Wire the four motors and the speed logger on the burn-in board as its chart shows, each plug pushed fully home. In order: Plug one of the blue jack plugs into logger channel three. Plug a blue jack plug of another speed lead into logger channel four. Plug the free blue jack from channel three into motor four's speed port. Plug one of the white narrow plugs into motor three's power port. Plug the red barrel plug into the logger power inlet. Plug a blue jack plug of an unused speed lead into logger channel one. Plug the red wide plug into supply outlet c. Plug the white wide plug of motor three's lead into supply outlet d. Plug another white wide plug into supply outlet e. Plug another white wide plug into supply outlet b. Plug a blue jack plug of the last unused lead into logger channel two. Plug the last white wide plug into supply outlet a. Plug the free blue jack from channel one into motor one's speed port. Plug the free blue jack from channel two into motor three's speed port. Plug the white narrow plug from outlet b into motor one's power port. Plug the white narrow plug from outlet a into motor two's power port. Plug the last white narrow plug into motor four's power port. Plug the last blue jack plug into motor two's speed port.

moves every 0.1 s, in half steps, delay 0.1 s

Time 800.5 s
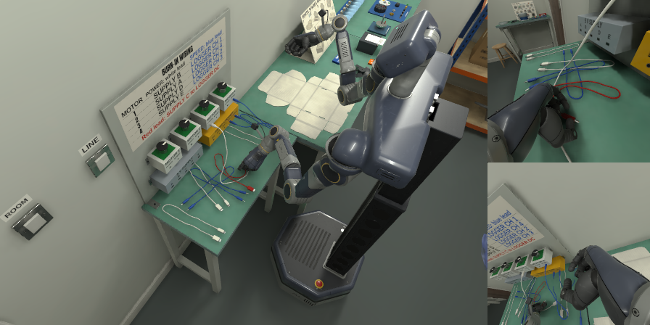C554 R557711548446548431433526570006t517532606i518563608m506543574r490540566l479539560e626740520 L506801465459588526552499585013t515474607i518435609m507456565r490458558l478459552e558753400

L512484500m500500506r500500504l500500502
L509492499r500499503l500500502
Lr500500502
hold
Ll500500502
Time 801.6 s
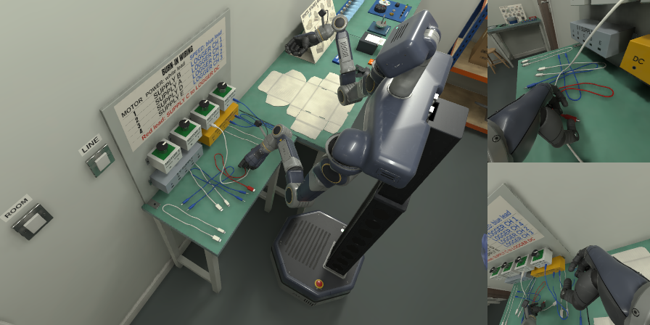C554 R557711548446548431433526570006t517532606i518563608m506543574r490540566l479539560e626740520 L508797465464588532566500575016t517475606i517431608m507456574r490460566l479461559e561755392

L502504496500548500500
L502506496500546500500
L501508497500544500500
L501508497501538502500
L500508496501530502500
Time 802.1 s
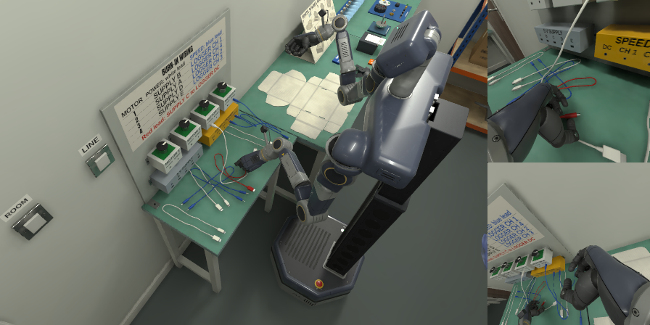C554 R557711548446548431433526570006t517532606i518563608m506543574r490540566l479539560e626740520 L508798465482588543592499540016t517475606i517431608m507456574r490460566l479461559e573758380

L500510496500520500500
L501508497500512500500
hold
hold
L501500497
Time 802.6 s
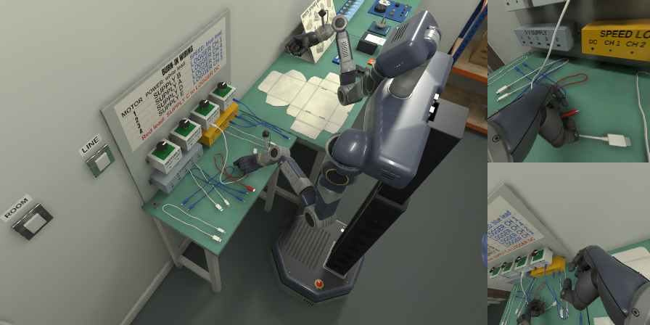C554 R557711548446548431433526570006t517532606i518563608m506543574r490540566l479539560e626740520 L509800465488588545596500527016t517475606i517431608m507456574r490460566l479461559e576758378

hold
Lt500496500i500504500
L496504498t500495500i500505500
L494508497i500505500
L494508497503498501500
L494508497t500499500i500502500
L496512498t500499500
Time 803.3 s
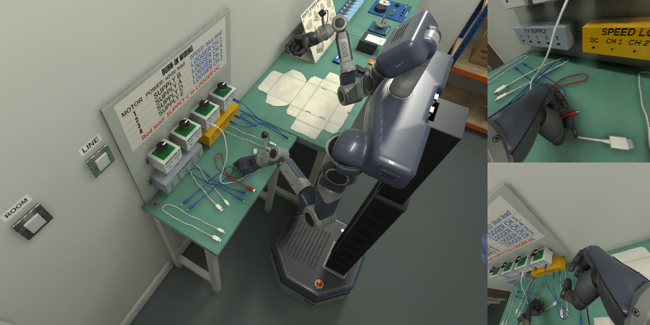C554 R557711548446548431433526570006t517532606i518563608m506543574r490540566l479539560e626740520 L507802465487588546596500527009t517470606i518436608m507456574r490460566l479461559e576758378

L499516498t500502500i500502499
L502516499t500497498i501506497m500500499r500499498l500499499
L502512499t500499499i500502499m499500500r500499500l500499500
Lt501494498i501504498m500500498r500500499l500500499
Lt500500502i499497502m500500501r500500501l500501501
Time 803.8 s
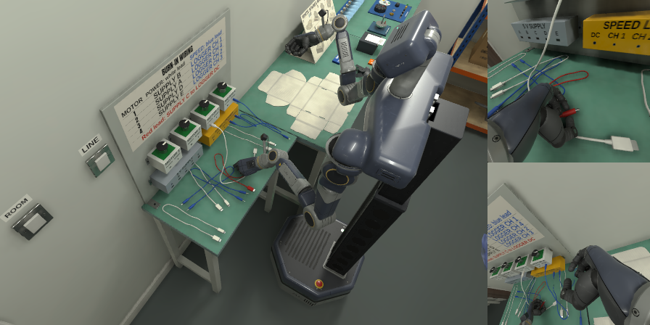C554 R557711548446548431433525570006t517532606i518563608m506543574r490540566l479539560e626740520 L507805465487588547596500527005t517469605i518441606m506456573r490459565l479460559e576758378

hold
hold
Li500497501
Lt500499501i500500501
Lt500496501i500504501
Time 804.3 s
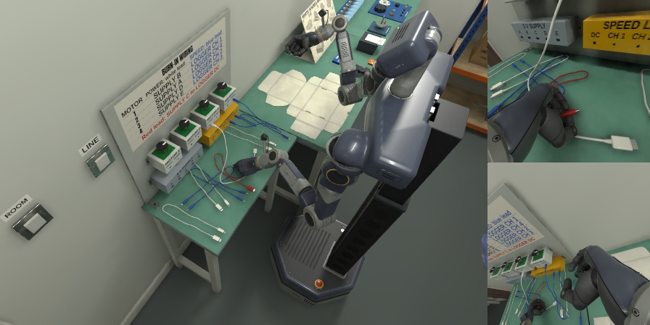C554 R557711548446548431433525570006t517532606i518563608m506543574r490540566l479539560e626740520 L507805465487588547596500527006t518468606i518439607m506456574r490460566l479461560e576758378

hold
Lt500495500i501505500
Li501505500
Lt499501500i500501500
Lt500496497i501505497m500500499r500500499l500499499
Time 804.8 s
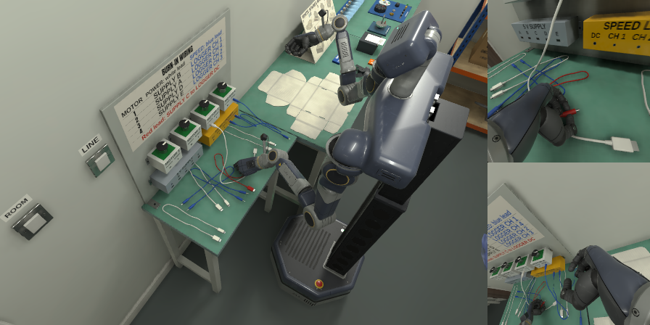C554 R557711548446548431433525570006t517532606i518563608m506543574r490540566l479539560e626740520 L507805465487588547596500527000t518465607i519443608m506456574r490460566l479461560e575758378

Lt501490494i502510494m500500497r500500497l501500497
Lt501487493i502512493l501500497
L502502496m500500497r500500497l501500497
L503496498i501512493m500500497r499500497l501500497
L503490498m500500497
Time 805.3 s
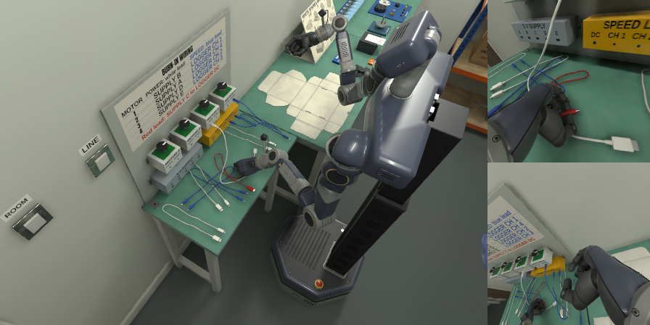C554 R557711548446548431433525570006t517532606i518563608m506543574r490540566l479539560e626740520 L507805465487588546596500527000t519465606i521444607m506456570r491460562l479461556e575758378

L503484498t501490495i501510494m500500497r500500497l500500498
L502478496t500494497i501506497m500500497l500500498
L501474497t500494498m500500497r500499497l500500498
L503464501502498499500i499506497m500500497l500499498
L509454507502494499500
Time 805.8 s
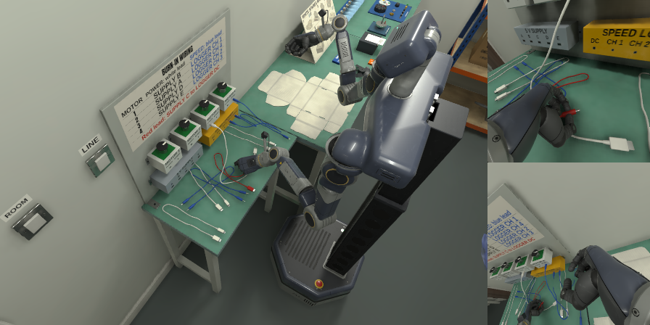C554 R557711548446548431433525570006t517532606i518563608m506543574r490540566l479539560e626740520 L507801465487588546596500527000t518465606i519444607m506456566r490460558l479461553e576758378

L519450524503484498500m500499498r500499499l500499499
L529448541505472497500
L517452545506458494500t501493497i501507497r500499499l500499499
L495460542508446490500t501492496i502508496r499499499
L462468527507444489500t501490495i502509495r499499499l500499500
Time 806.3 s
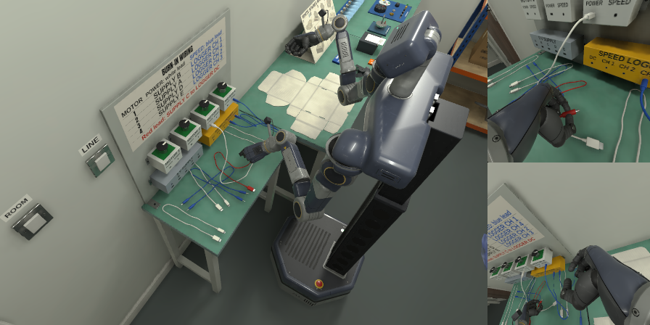C554 R557711548446548431433525570006t517532606i518563608m506543574r490540566l479539560e626740520 L511786474478586546585495552000t517465606i519444608m506455563r490458556l478459551e560755392

L429474509507446489500t501489494i502510494l500499500
L414482499507456489500i501511493
L413490498504468491500r500499500
L426500500503480494500t502488493
L442508504502488496500t503487492i496510493
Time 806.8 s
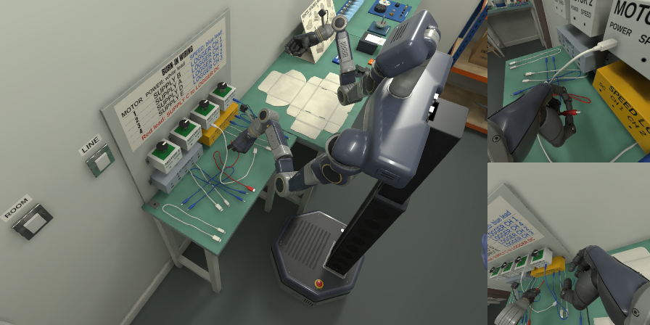C554 R556711548446548431433526570006t517532606i518563608m506543574r490540566l479539560e626740520 L491782477468586539556484581000t516464606i525447607m506455563r490457556l478458551e547746408

L459510505502492499500t504486492i496510494
L476508507502494499500
L489504504t503489494i500510494
L496500500t502492497i502507496
Lt501493497
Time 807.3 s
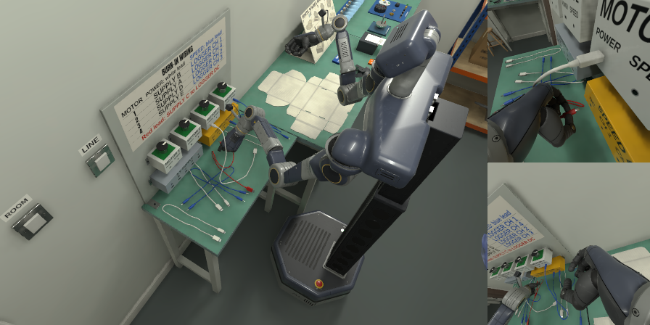C554 R557711548446548431433526570006t517532606i518563608m506543574r490540566l479539560e626740520 L482784479467586538551482584000t517464606i519445608m506455563r490457556l478458551e544743412

Li501507496
hold
hold
hold
hold
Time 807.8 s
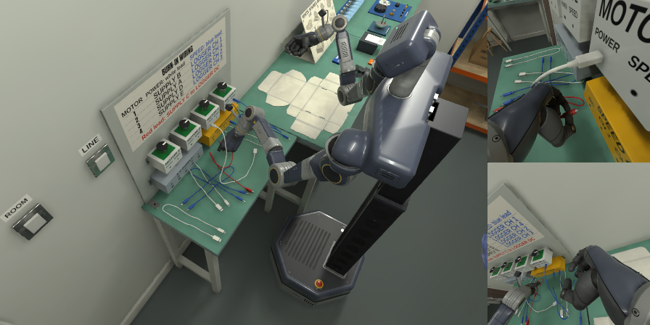C554 R557711548446548431433526570006t517532606i518563608m506543574r490540566l479539560e626740520 L482784479467586538551482584000t517464606i519445608m506455563r490457556l478458551e544743412

L496500500
L490500503
L489500504
L489500504
L489500504
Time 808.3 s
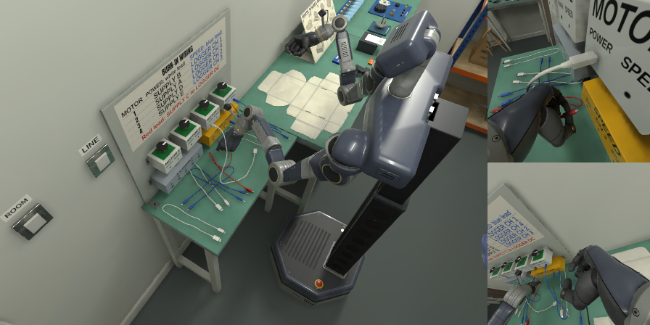C554 R557711548446548431433526570006t517532606i518563608m506543574r490540566l479539560e626740520 L480785480467586538551482584000t517464606i519445608m506455563r490457556l478458551e543741413

L490500503
L490500503
L492500502
L496498500
L497498499
